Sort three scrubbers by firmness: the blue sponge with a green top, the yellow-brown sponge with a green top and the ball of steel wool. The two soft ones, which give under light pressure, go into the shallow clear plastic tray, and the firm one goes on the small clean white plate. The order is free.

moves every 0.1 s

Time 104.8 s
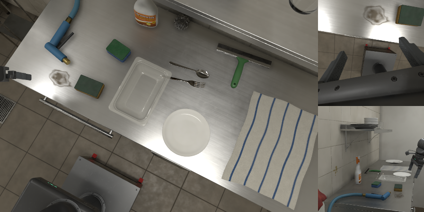C577 R372704323522595522598478496110e395629218

R500500500500500500488
R502501500501502500500
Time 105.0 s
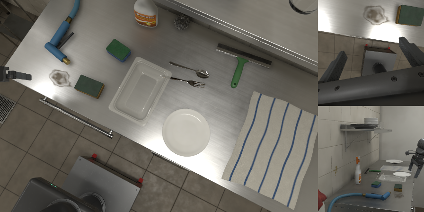C577 R372704323522595522597478496110e395629218

R505502501501504499500
R508504502502508498500
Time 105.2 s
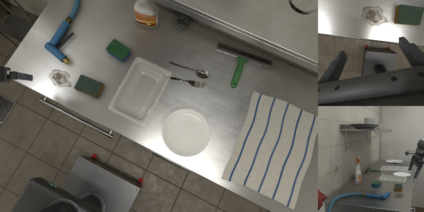C577 R373704323524595522597477492106e395629218

R512507502504512498500
R516508503505515498500
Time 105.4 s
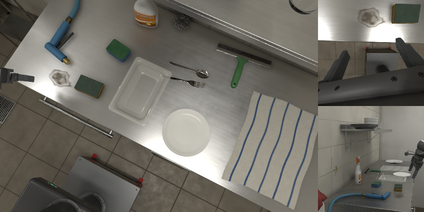C577 R376706324527593523595476482098e395629219

R519509503505517497500
R519510503505518497500
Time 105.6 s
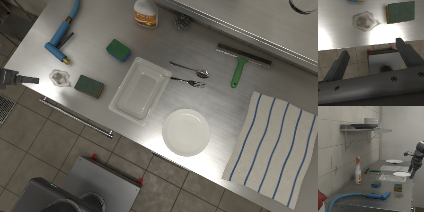C577 R380708324532592522592475469098e395629220

R519510503505518497500
R519510503505518497500
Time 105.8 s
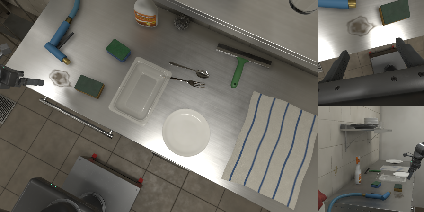C577 R384710325537591521586475455098e395630221

R518510502505518497500
R519510502505518497500
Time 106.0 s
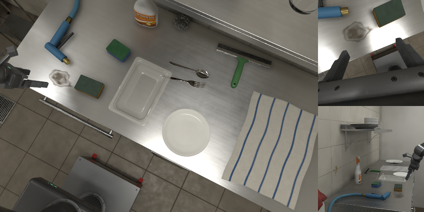C577 R388713326542589519579475443098e395630223

R519510503505518496500
R519510503505518496500
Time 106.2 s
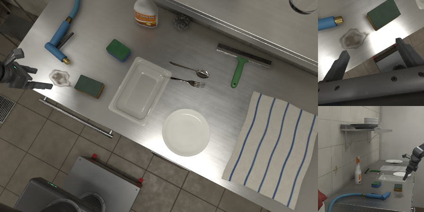C577 R393715326547587516569475432098e395631226

R518510502505518497500
R518510502505518497500
